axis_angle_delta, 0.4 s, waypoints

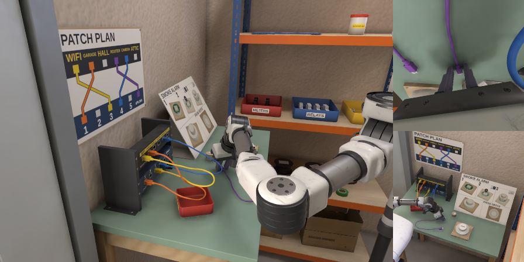R 689 -130 915, 28 -35 -89, 77 63 0, 24. Camera 476 733 1407, 32 -87 -37, -94 -35 0

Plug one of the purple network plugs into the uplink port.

position: 0.0 0.0 -0.3; rotation: 0.42 0.91 0.01 0.7; gripper: 0.0
